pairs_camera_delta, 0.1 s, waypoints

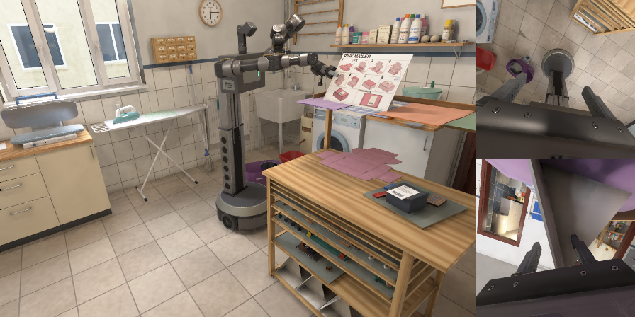R 613 -489 1687, 42 51 -75, 77 24 59, 60. L 301 -660 2106, 5 92 40, -64 34 -69, 110. Base. Camera 1609, -6 -92 -40

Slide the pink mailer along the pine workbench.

R: position x=-31 y=-28 z=+41 rotation rx=-0.3 ry=-14.7 rz=-6.1 grip=-3 | L: position x=-1 y=+1 z=+0 | base forward=+0 left=+0 turn_left=+0.0
